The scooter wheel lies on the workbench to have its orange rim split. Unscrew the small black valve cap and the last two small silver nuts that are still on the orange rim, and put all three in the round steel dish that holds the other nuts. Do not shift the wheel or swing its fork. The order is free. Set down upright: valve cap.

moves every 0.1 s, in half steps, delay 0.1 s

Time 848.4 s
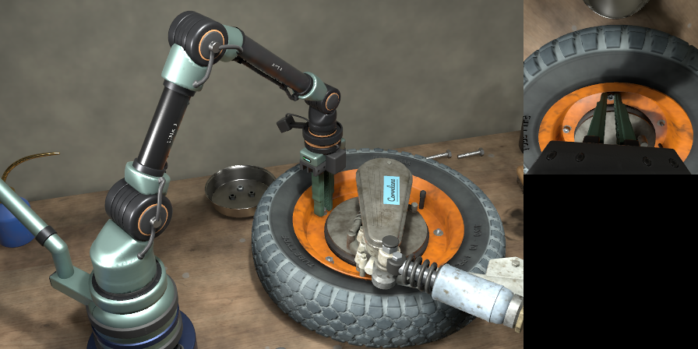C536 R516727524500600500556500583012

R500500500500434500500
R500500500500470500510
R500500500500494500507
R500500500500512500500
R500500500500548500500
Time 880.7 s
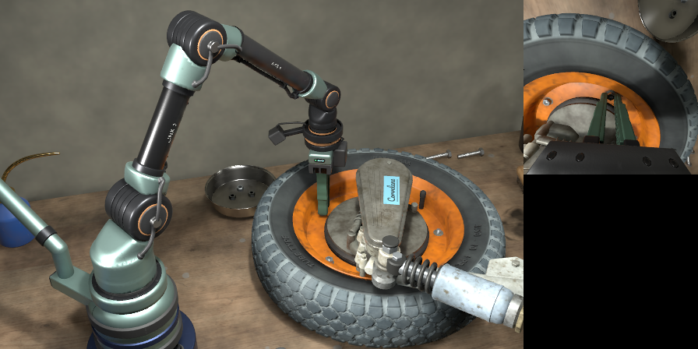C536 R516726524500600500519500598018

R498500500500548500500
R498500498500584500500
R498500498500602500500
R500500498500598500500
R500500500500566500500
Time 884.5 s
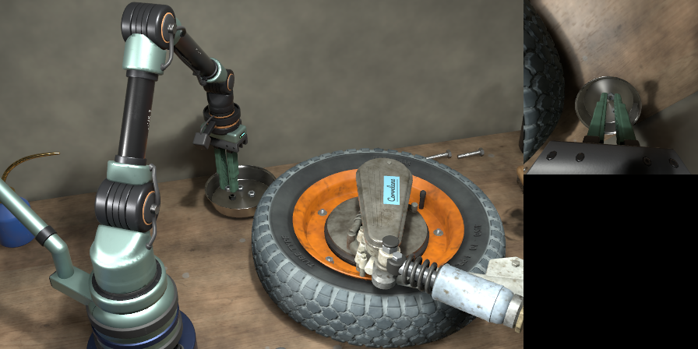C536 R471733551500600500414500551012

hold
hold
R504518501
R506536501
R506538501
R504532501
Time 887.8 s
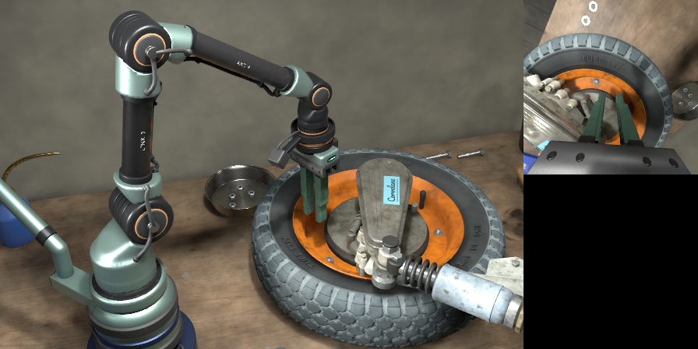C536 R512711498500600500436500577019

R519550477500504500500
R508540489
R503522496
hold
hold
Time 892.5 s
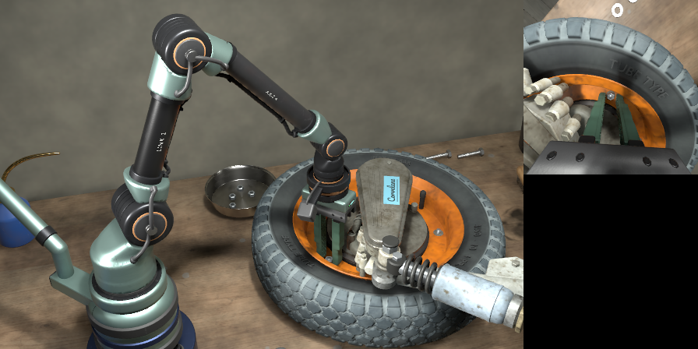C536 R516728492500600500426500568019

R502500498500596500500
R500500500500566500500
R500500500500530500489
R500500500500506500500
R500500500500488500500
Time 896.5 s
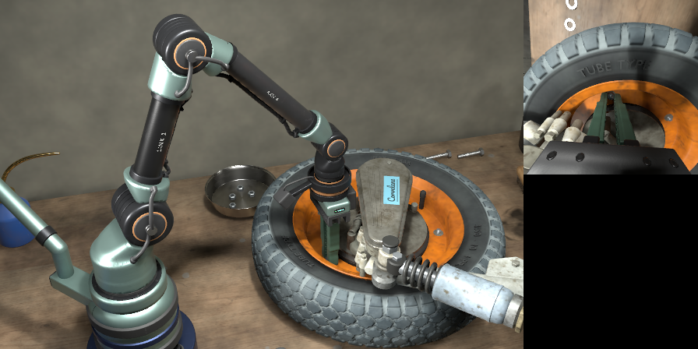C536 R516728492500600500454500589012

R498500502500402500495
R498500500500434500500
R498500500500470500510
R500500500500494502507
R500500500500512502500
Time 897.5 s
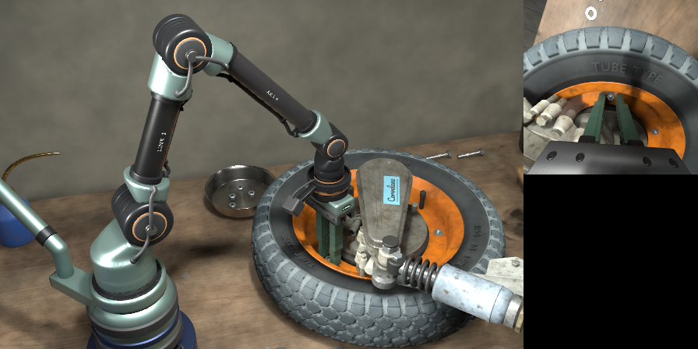C536 R516728492500600500457500590019

R500500500500526500500
hold
hold
R500500500500496500489
R500500500500486500500
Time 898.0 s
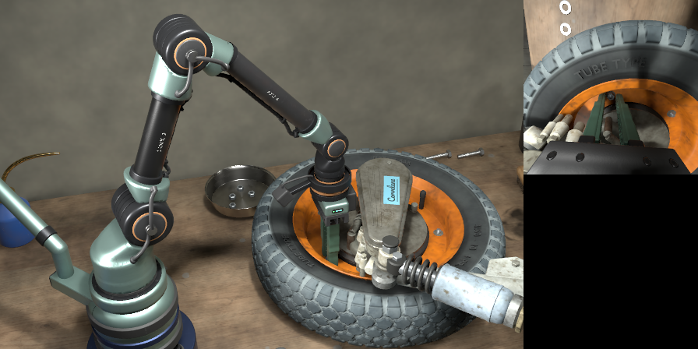C536 R516728492500600500476500597019

R500500500500452500500
R500500502500416500500
R500500502500400500500
R500500502500402500495
R500500500500434500500
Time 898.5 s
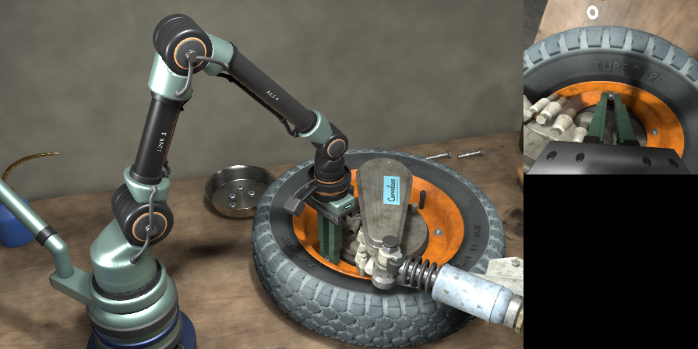C536 R516728492500600500425500566012

R500500500500470500510
R500500500500494500507
R500500500500512500500
R500500500500548500500
R500500498500584500500
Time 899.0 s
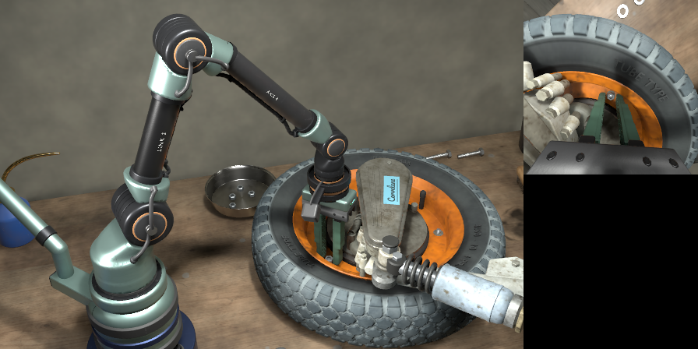C536 R516728492500600500416500555019

R500500498500602500500
R502500498500598500500
R502500498500566500500
R500500500500530500489
R498500500500506500500
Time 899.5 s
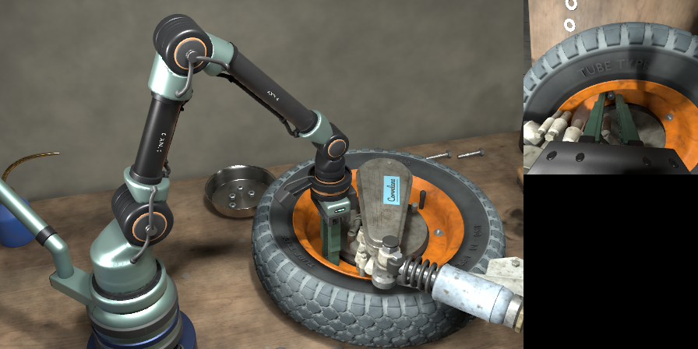C536 R517728491500600500475500597019

R500500500500488500500
R500500500500452500500
R500500502500416500500
R500500502500398500495
R500500502500400500500
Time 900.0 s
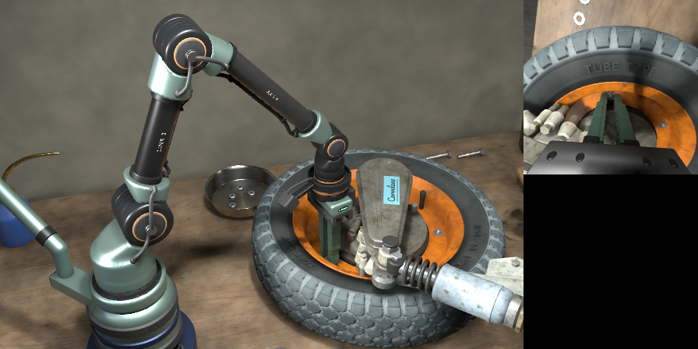C536 R516728492500600500447500585012

R500500502500434500504
R500500500500470500510
R500500500500494500507
R500500500500512500500
R500500500500548500500
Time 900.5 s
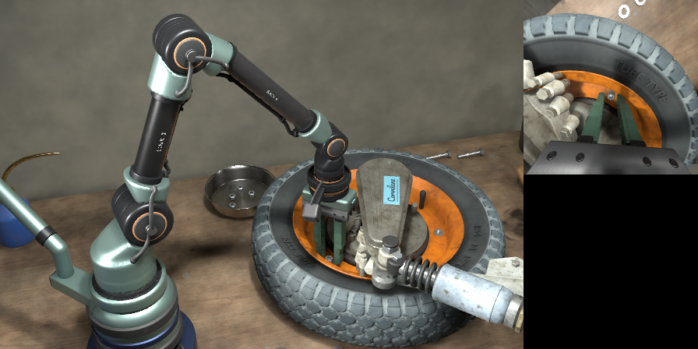C536 R516728492500600500413500549022

R500500498500584500500
R500500498500602500500
R502500498500598500500
R502500500500566500500
R500500500500530500489
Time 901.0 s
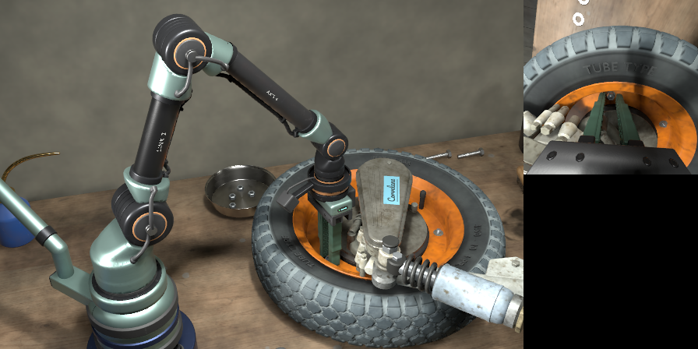C536 R516728492500600500469500595019

R500500500500506500500
R500500500500488500500
R500500500500452500500
R498500502500416500500
R498500502500398500500
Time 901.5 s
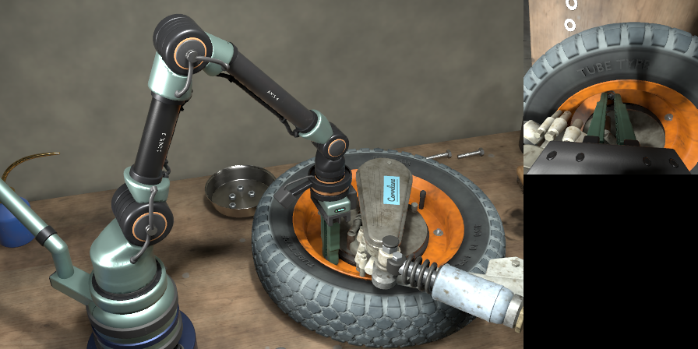C536 R516728492500600500454500589012

R498500502500402500495
R498500500500434500500
R498500500500470500510
R500500500500494500507
R500500500500512502500
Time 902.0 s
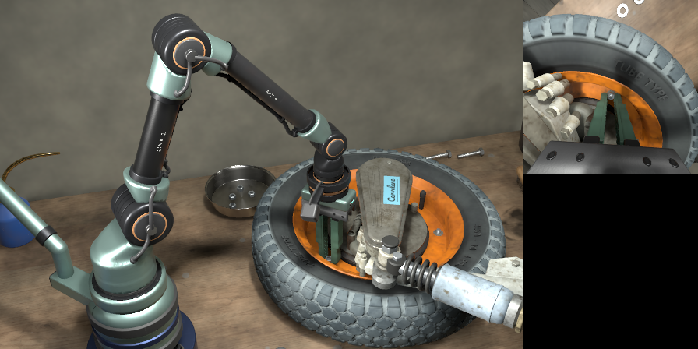C536 R516728492500600500413500549012

R500500498500548502500
R502500498500584500500
R502500498500602500500
R500500498500598500500
R500500500500566500500
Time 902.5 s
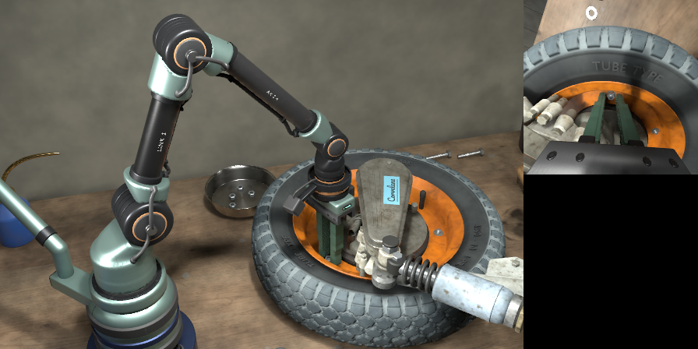C536 R516728492500600500456500590019

R500500500500530500489
R500500500500504500500
R500500500500488500500
R500500500500452500500
R500500502500416500500
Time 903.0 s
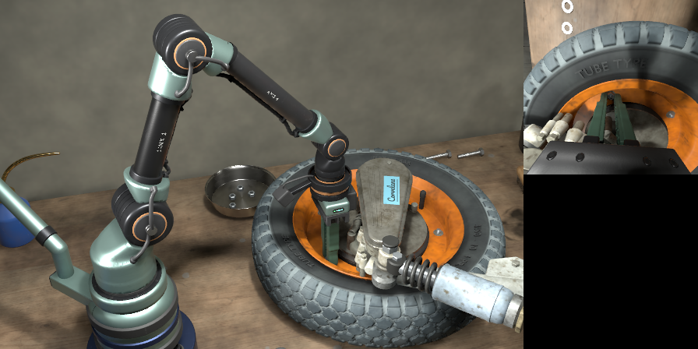C536 R516728492500600500469500595013

R500500502500400500495
R498500502500402500500
R500500500500434500504
R500500500500470500510
R500500500500494500507
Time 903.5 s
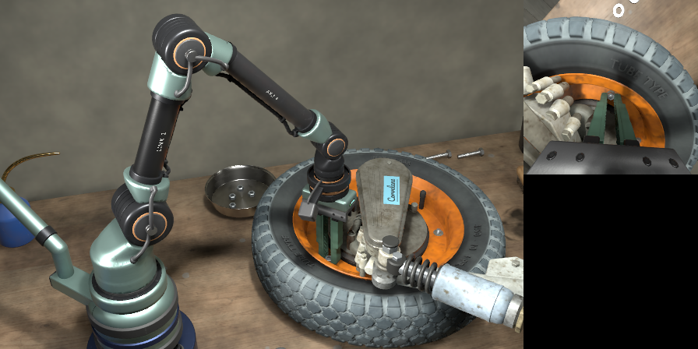C536 R516728492500600500413500550012

R500500500500512500500
R500500500500548500500
R500500498500584500500
R500500498500600500500
R502500498500598500500
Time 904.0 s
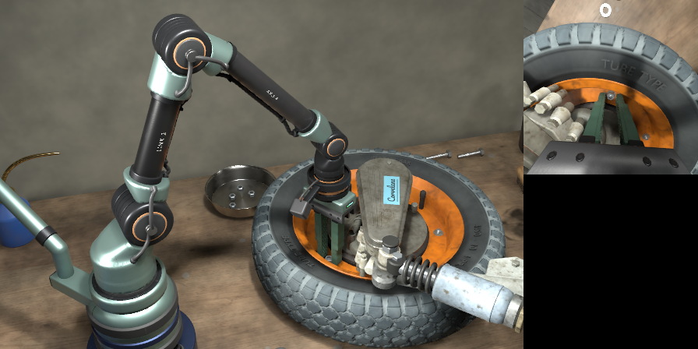C536 R516728492500600500440500580019

R502500498500568500500
R500500500500530500489
R500500500500504500500
R500500500500488500500
R500500500500452500500
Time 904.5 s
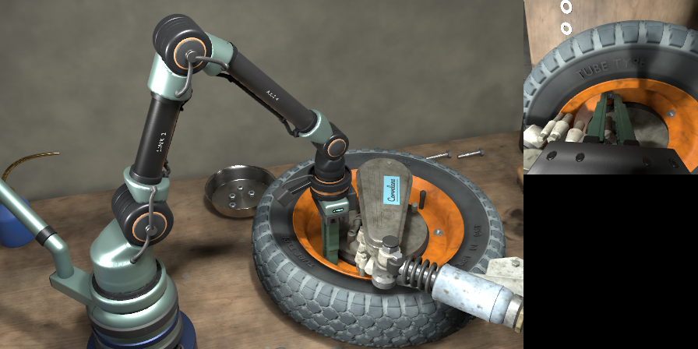C536 R516728492500600500475500597012

R498500502500416500495
R498500502500394500500
R498500502500396500504
R498500500500434500500
R500500500500474500500
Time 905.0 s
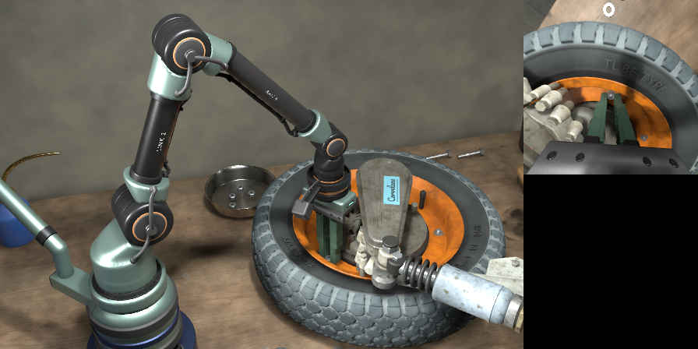C536 R516728492500600500415500552012

hold
hold
hold
hold
R500500500500504500510
R500500500500514500507
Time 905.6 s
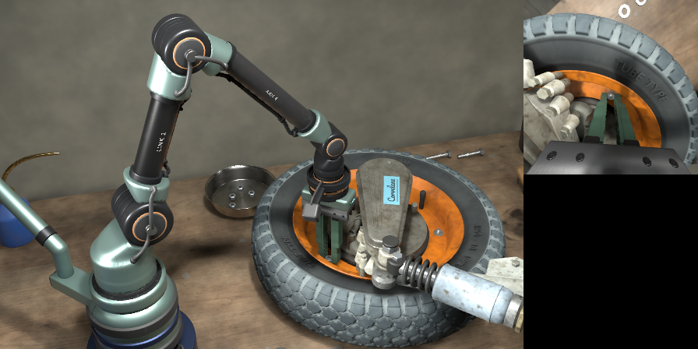C536 R516728492500600500412500548012

R500500498500548500500
R500500498500584500500
R500500498500602500500
R502500500500598500500
R502500500500566500500
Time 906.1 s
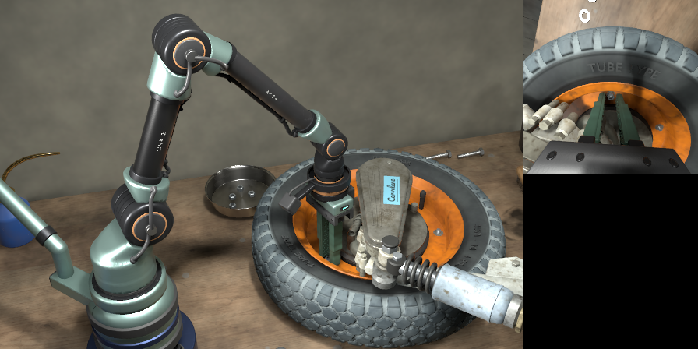C536 R516728492500600500463500593019

R500500500500530500489
R498500500500506500500
R498500500500488500500
R498500500500452500500
R498500502500416500495
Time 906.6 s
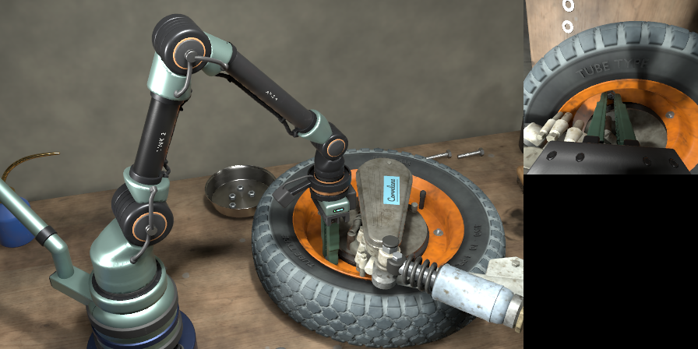C536 R516728492500600500469500595013

R498500502500398502500
R498500502498400502504
R498500500500432500500
R498500500500470500510
R500500500500496500507
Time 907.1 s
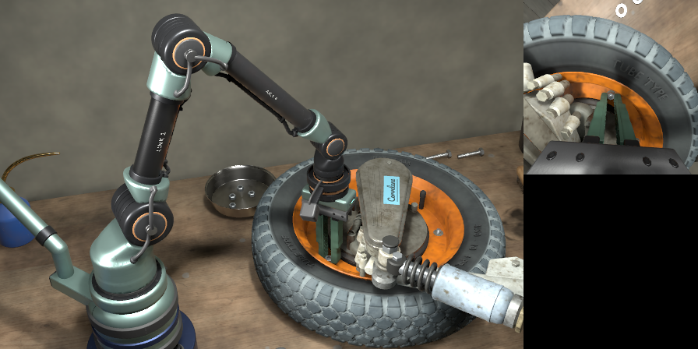C536 R516728492500600500413500549022

R502500500500512500500
R502500500500548500500
R502500498500584500500
R500500498500602500500
R500500498500598500500
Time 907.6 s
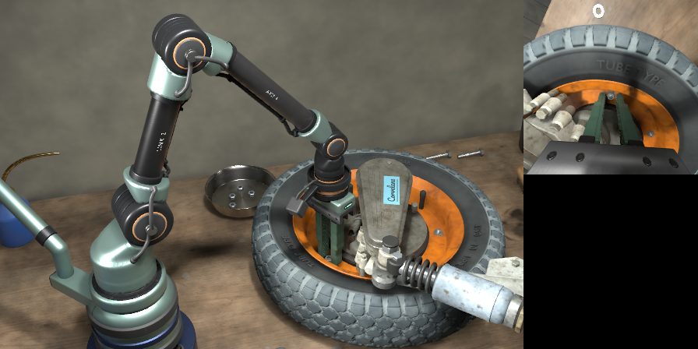C536 R516728492500600500448500585019

R500500498500566500500
R500500500500530500489
R500500500500506500500
R500500500500488500500
R500500500500452500500
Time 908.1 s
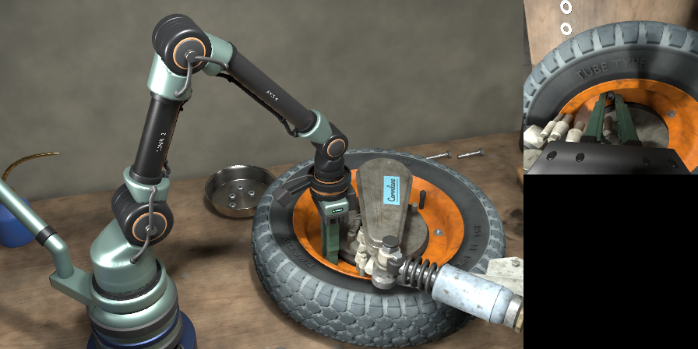C536 R516728492500600500473500596013

R500500502500416500500
R500500502500398500500
R500500502500402500495
R500500502500434500500
R500500500500470500510
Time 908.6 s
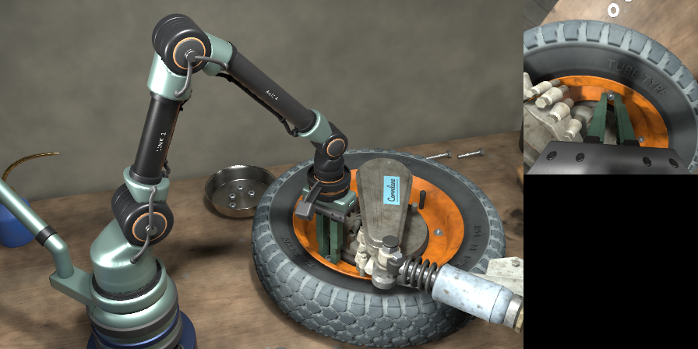C536 R516728492500600500414500552012

R500500500500494500507
R500500500500512500500
R500500500500548500500
R500500498500584500500
R502500498500602500500
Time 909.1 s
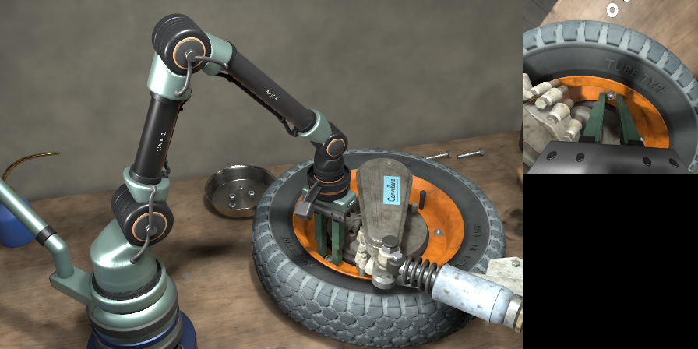C536 R516728492500600500426500567019

R502500498500598500500
R500500500500566500500
R500500500500530500489
R500500500500506500500
R500500500500488500500
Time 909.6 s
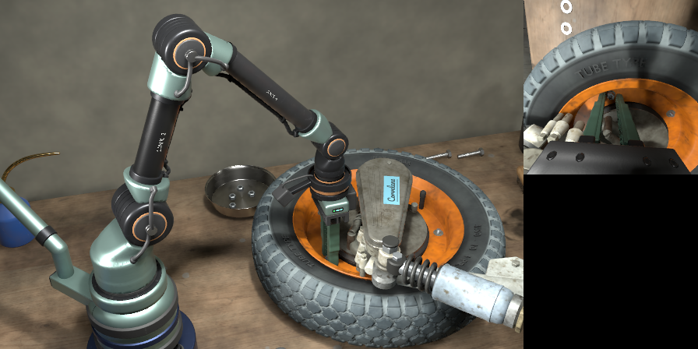C536 R516728492500600500476500597013

R498500500500452500500
R498500502500416500500
R498500502500398500495
R498500502500402500500
R498500500500434502504
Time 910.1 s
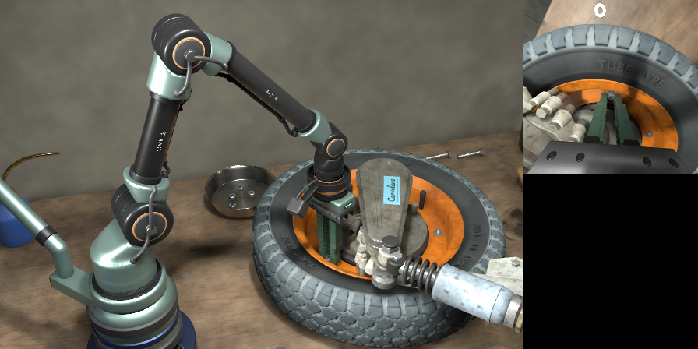C536 R516728492501600500420500559012

R498500500500470502510
R500500500500494500507
R500500500500512500500
R502500498500548500500
R500500498500584500500
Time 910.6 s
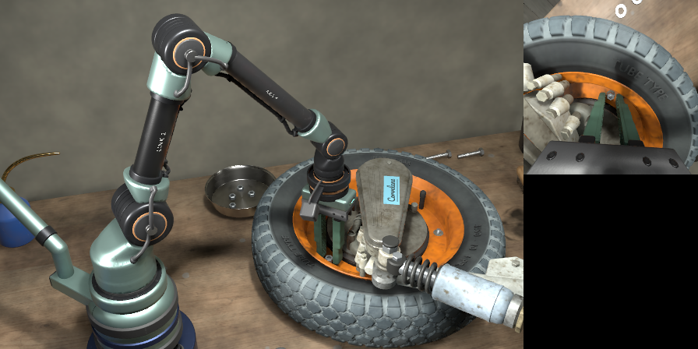C536 R516728492500600500420500560019

R500500498500602500500
R502500498500598500500
R502500500500566500500
R500500500500530500489
R500500500500506500500
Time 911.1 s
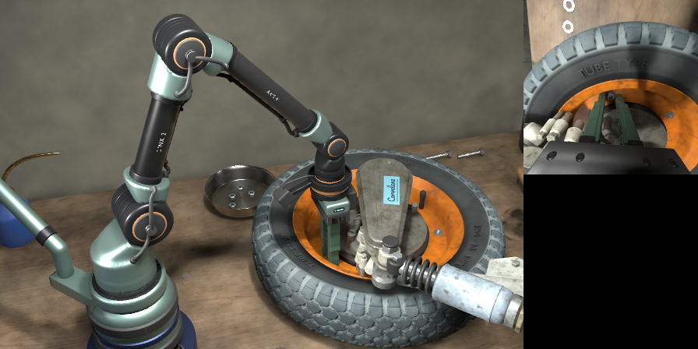C536 R516728492500600500474500597019

R500500500500488500500
R500500500500452500500
R500500502500416500500
R498500502500400500500
R498500502500402500495
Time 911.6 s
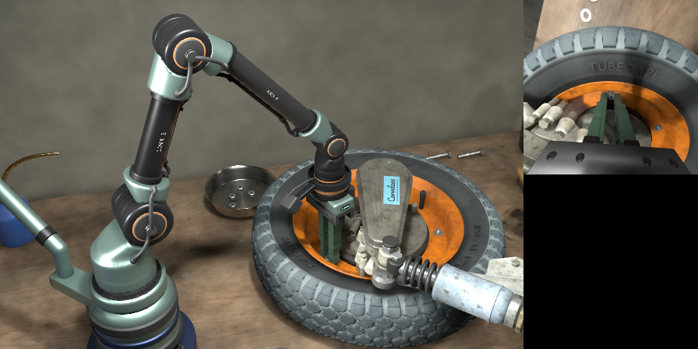C536 R516728492500600500438500579012

R498500500500434500500
R500500500500470500510
R500500500500494500507
R500500500500512500500
R500500500500548500500
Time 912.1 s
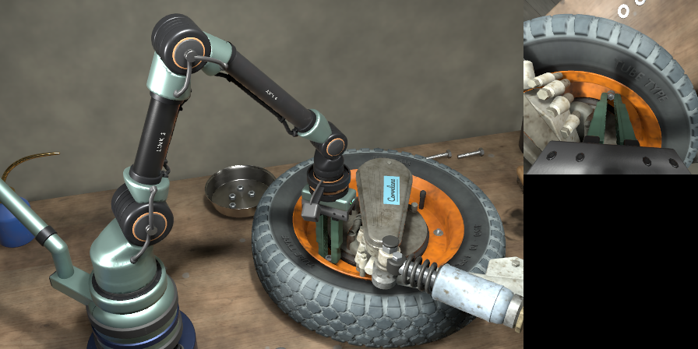C536 R516728492500600500414500552019

R500500498500584500500
R502500498500604500500
R502500498500604500500
R500500500500568500500
hold
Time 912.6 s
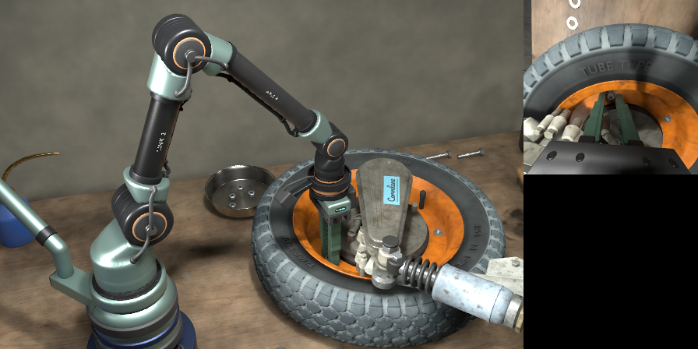C536 R516728492500600500475500597019

R500500500500504500500
hold
R500500500500500500489
R500500500500496500500
R500500500500486500500
R500498500500452500500
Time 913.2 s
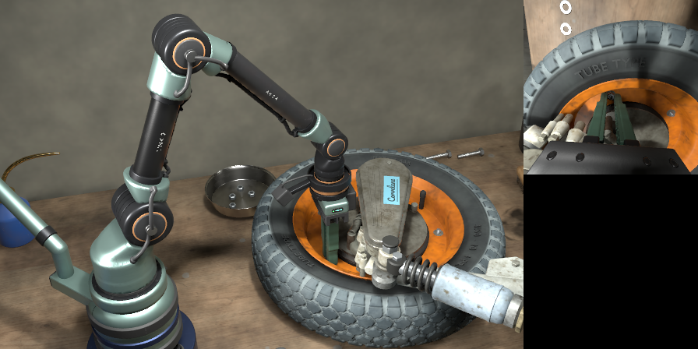C536 R516728492500600500476500597013

R500498502500416500500
R500498502500398500495
R500498502500402500500
R500500500500434500504
R500500500500470500510
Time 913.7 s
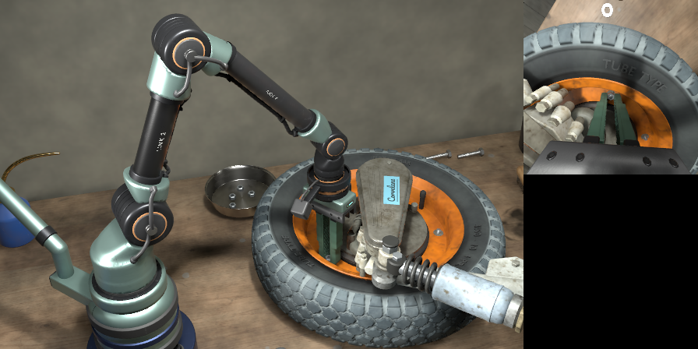C536 R516728492500600500420500559012

R500500500500496500507
R500500500500512500500
R500500500500548500500
R500500498500584500500
R502500498500602500500
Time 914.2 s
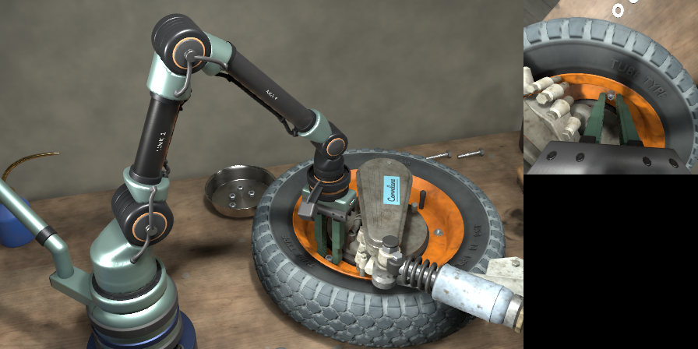C536 R516728492500600500420500561019

R502500498500598500500
R500500498500566500500
R498500500500530500489
R500500500500506500500
R500500500500488500500
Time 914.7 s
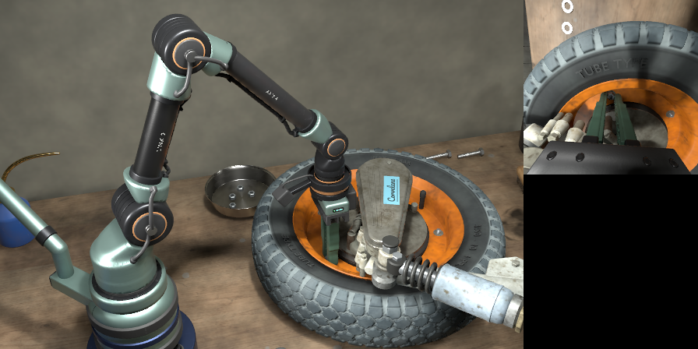C536 R516728492500600500476500597013

R500500500500452500500
R500500502500416500495
R500500502500398500500
R500500502500400500504
R500500500500434500500
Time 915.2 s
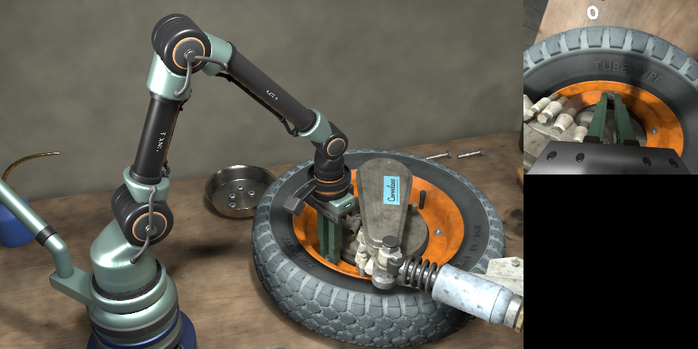C536 R516728492500600500431500573012

R500500500500470500510
R500500500500494500507
R500500500500512500500
R500500500500548500500
R500500498500584500500
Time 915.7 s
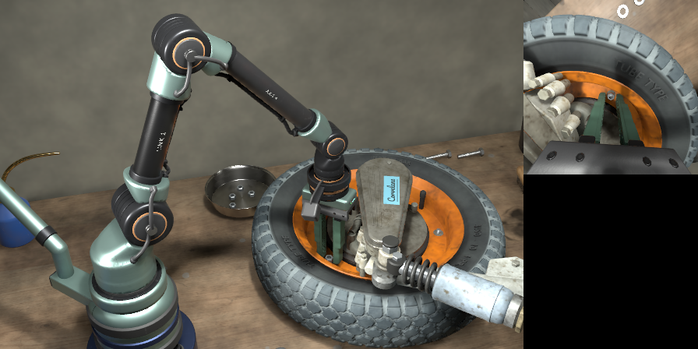C536 R516728492500600500416500555019

R500500498500600500500
R500500498500598500500
R500500498500566500500
R500500500500532500489
R500500500500506500500
